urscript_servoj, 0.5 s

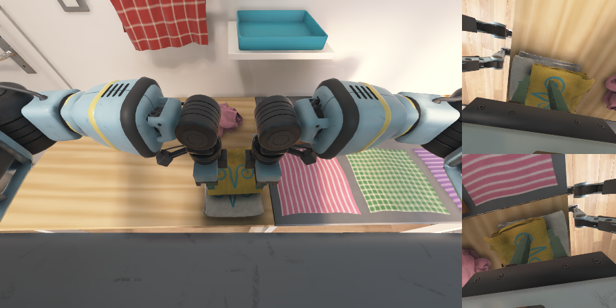R joints 109 29 -92 121 84 -88 2, 376 -76 126, 1 1 -100, -100 -2 -1, 36. L joints 109 24 -92 119 85 -89 6, 374 53 128, 0 0 -100, 100 3 0, 36. Torso joints 436. Base. Head 0 55. Camera 170 0 536, 57 0 -82, 0 -100 0
servoj([1.8957, 0.5004, -1.6033, 2.1198, 1.4612, -1.5412, 0.0322]) # right
rq_move(172) # right
servoj([1.8992, 0.4254, -1.6022, 2.0752, 1.4755, -1.5488, 0.1128]) # left
rq_move(171) # left
set_torso([0.436])
set_base([0.000, 0.000, 0.0000])
set_head([0.0000, 0.9610])

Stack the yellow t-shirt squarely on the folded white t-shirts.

servoj([1.8812, 0.5006, -1.6142, 2.1202, 1.4406, -1.5329, 0.0386]) # right
rq_move(165) # right
servoj([1.8846, 0.4248, -1.6133, 2.0770, 1.4573, -1.5405, 0.1162]) # left
